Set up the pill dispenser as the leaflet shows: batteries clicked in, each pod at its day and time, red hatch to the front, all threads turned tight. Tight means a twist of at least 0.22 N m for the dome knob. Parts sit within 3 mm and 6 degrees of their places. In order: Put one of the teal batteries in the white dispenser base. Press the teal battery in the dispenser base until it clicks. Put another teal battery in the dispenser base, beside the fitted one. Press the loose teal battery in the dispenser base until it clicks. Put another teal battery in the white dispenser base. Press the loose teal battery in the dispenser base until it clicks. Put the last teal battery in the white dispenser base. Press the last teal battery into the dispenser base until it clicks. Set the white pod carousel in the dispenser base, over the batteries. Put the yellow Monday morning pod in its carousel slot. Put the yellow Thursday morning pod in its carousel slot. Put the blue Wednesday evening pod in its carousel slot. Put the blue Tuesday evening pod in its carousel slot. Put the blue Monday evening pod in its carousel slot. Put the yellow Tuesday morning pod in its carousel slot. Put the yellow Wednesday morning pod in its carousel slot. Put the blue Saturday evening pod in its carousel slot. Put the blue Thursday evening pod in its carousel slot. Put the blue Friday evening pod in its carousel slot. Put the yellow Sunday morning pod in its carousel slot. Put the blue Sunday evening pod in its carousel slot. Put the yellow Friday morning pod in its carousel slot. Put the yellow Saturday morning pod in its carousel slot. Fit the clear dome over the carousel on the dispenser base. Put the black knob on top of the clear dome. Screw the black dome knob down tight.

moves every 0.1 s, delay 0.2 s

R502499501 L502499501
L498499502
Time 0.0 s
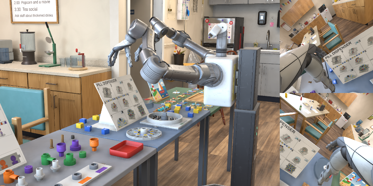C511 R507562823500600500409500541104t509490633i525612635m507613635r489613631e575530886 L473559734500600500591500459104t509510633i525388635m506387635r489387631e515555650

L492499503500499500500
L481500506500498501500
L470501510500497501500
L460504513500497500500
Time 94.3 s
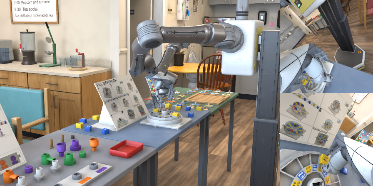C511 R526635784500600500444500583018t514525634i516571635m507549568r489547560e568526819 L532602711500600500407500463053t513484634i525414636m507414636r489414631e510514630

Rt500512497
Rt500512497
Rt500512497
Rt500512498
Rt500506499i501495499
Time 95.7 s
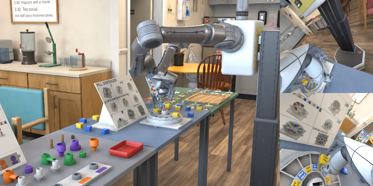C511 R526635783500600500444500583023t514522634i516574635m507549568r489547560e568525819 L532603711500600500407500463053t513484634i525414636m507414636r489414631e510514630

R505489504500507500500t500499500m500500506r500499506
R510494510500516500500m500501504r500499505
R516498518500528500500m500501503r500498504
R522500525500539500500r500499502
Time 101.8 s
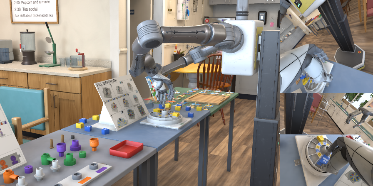C511 R534629786500600500516500401018t515526634i517572636m507548567r489547560e600555844 L532602711500600500407500463053t513484634i525414636m507414636r489414631e510514630

R501511500
R501510500
R501508500
R501505500500500501500
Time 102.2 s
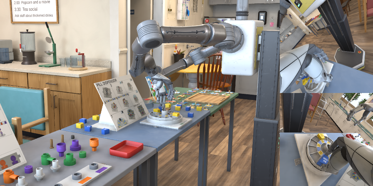C511 R534633786500600500514500401018t515526634i517572636m507548567r489547560e601557843 L532602711500600500407500463053t513484634i525414636m507414636r489414631e510514630

hold
R502500500
hold
hold
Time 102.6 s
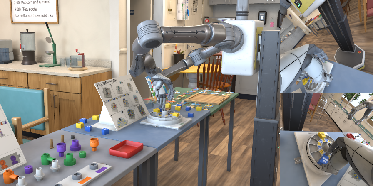C511 R534635786500600500514500401018t515526634i517572636m507548567r489547560e601558842 L532602711500600500407500463053t513484634i525414636m507414636r489414631e510514630

R501499500
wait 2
Rt500506499i500494499
R501499500500500499500t500501500i500499500
Rt500499500i500501500
R501499500
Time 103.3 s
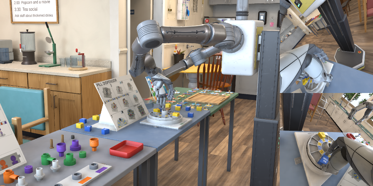C511 R534635786500600500514500401018t515526634i516572636m507548567r489547560e600558842 L532602711500600500407500463053t513484634i525414636m507414636r489414631e510514630

Rt500499500i500501500
R501497500t500499500i500501500
R501491500t499495500i500505500m500500501
R502484500t499492500i500510500m500499506r500498505
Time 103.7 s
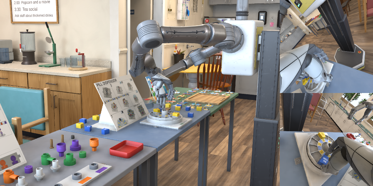C511 R534635786501600500514500401021t514524634i517574636m507548567r489547560e600558842 L532602711500600500407500463053t513484634i525414636m507414636r489414631e510514630

R502479501t498490500i500512500m500498508
R503478504500498500500t499494500m500498508r500499506
R509485516499493500500t500498500m500500506r500499506
R516494531499488500500m500501505r500499505
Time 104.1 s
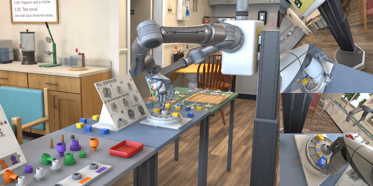C511 R534630786500600500514500401032t513517634i516583636m507547573r489545564e601555844 L532602711500600500407500463053t513484634i525414636m507414636r489414631e510514630

R523499545500482500500r500498504
R529500555500478500500r500499502
R531500560500476499500
R532500561501476499500
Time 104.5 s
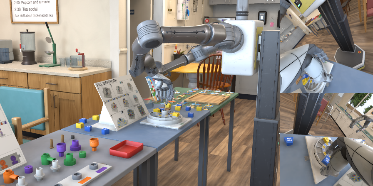C511 R540626798500600500531500405036t513515634i517587636m507547580r489544570e605551848 L532602711500600500407500463053t513484634i525414636m507414636r489414631e510514630

R532499561501476499500
R531500561501475499500
R531502561501475499500
R531506560501476499500
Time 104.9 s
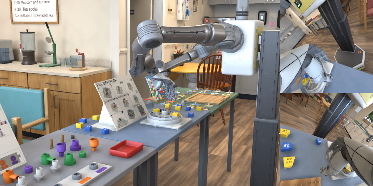C511 R553626823499600499561500421036t513515634i517587636m507547580r489543571e612546855 L532602711500600500407500463053t513484634i525414636m507414636r489414631e510514630

R530516558501477499500
R528525553501478499500
R520526538501484499500
R512521521502491500500
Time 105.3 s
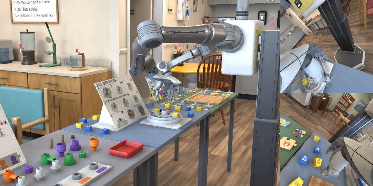C511 R566629848500600499585500447036t513515634i517587636m507547580r489543571e617542858 L532602711500600500407500463053t513484634i525414636m507414636r489414631e510514630

R506512508502496500500
hold
hold
R501499500
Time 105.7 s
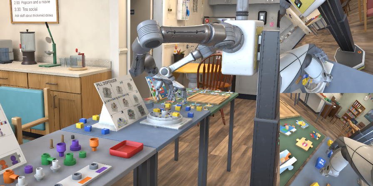C511 R572638860500600500592500461036t513515634i517587636m507547580r489543571e617545857 L532602712500600500407500463053t513484634i525414636m507414636r489414631e510514630

hold
hold
hold
hold
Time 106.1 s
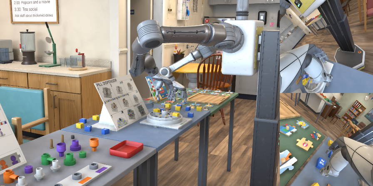C511 R572638860500600500592500461036t513515634i517587636m507547580r489543571e617545857 L532602711500600500407500463053t513484634i525414636m507414636r489414631e510514630

hold
R500499498
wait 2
R501499499
hold
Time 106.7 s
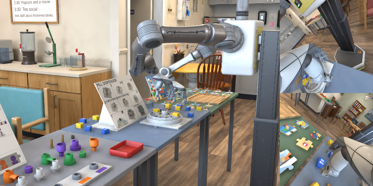C511 R571638859500600500592500461036t513515634i517587636m507547580r489543571e617545857 L532602711500600500407500463053t513484634i525414636m507414636r489414631e510514630

R501500499i500499499
R501505499t501504500i500495499
R501510500t501507500i500492500
R501514500t502510500i500490500
R501514500t502509500i500489500
R501510499t501508500i499495500
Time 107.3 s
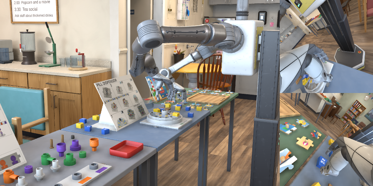C511 R572643860501600500592500461026t514521634i517579635m507547580r489543571e616548856 L532602711500600500407500463053t513484634i525414636m507414636r489414631e510514630

R501505499t501503500i500496500
R501502499t499499500i500498500
Rt500503499i501493498m500500499r500500499
Rt500508498i501489497m500500496r500500497
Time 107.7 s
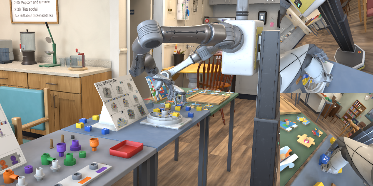C511 R571646860500600500592500461019t514526634i516575636m507547580r489543571e615550855 L532602711500600500407500463053t513484634i525414636m507414636r489414631e510514630

Rt500511497i501489497
Rt500512498i501490498m500500497r500500497
R501497499t500512498m500500497r500500497
R501491499t500511498m500500497r500500497
